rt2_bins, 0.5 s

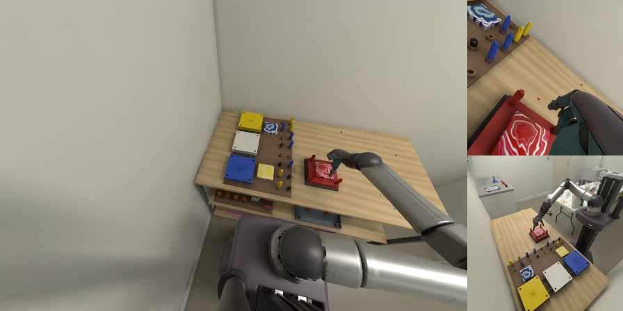R 503 -229 113, 0 0 -100, 100 -1 0, 72, tips 15 -13 123, 15 106 124, 6 44 74, -10 40 66, -21 39 60. Base. Camera 10 166 801, 54 12 -83, 21 -98 0

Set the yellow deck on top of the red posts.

0 163 178 133 128 128 128 137 128 144 125 128 113 125 128 128 128 128 128 128 128 128 128 128 128 128
